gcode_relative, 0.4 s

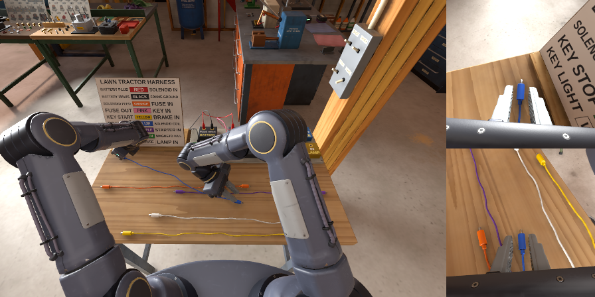R 390 -39 49, -19 -63 -75, -95 30 0, 22. L 592 439 47, 24 61 -76, 93 -36 0, 22. Base. Head 0 49. Camera 52 2 692, 66 0 -75, 0 -100 0

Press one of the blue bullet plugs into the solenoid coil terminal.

T1 G91 G1 X-1.8 Y-5.8 Z-27.1 A-6.8 B2.3 C0.2 S22.3
T2 G91 G1 X3.5 Y6.6 Z-26.1 A6.9 B-2.6 C-0.1 S22.3
